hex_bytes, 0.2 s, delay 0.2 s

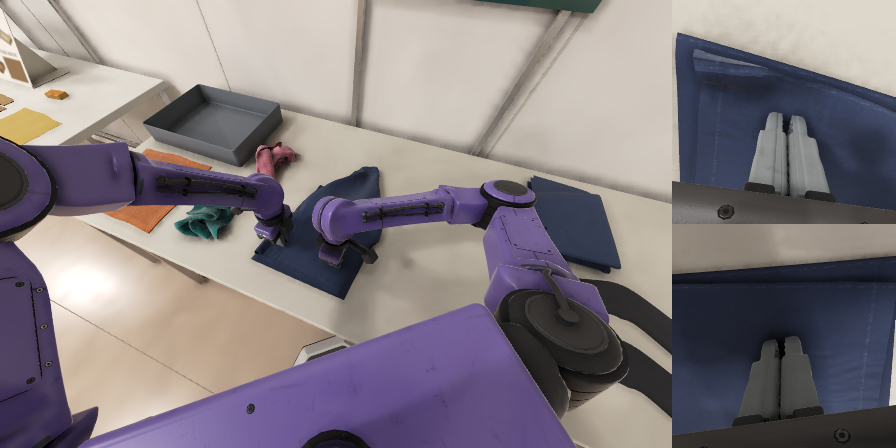R 1 578 251, 0 100 0, -39 0 -92, 6. L -156 578 316, 0 100 1, 39 -1 92, 6. Base. Head -17 57. Camera 1415, 0 84 54, 100 0 0

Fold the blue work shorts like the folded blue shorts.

7FE893803800800800EAD80076F801800800800EA2800800800800800
